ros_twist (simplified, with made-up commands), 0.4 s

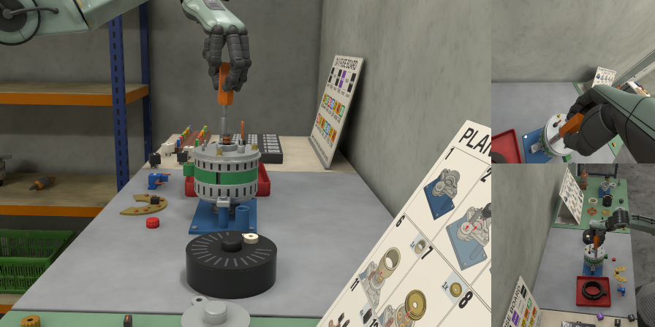R 623 -128 256, 1 0 -100, 16 -99 0, 24, tips 18 35 148, 31 79 150, 8 77 150, -13 50 70. Base. Camera 238 -950 323, 45 86 -25, 89 -46 2

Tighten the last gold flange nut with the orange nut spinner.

twist: {linear: {x: 0.000, y: -0.002, z: 0.000}, angular: {x: 0.01, y: 0.00, z: 0.90}}
gripper: {position: 0.034}
thumb: {thumb_x: 0.002, thumb_y: -0.015, thumb_z: 0.000}
index: {index_x: 0.000, index_y: 0.009, index_z: 0.000}
middle: {middle_x: 0.000, middle_y: 0.010, middle_z: 0.000}
ring: {ring_x: 0.000, ring_y: -0.003, ring_z: 0.017}
cmd_vel: {linear: {x: 0.000, y: 0.000}, angular: {z: 0.000}}
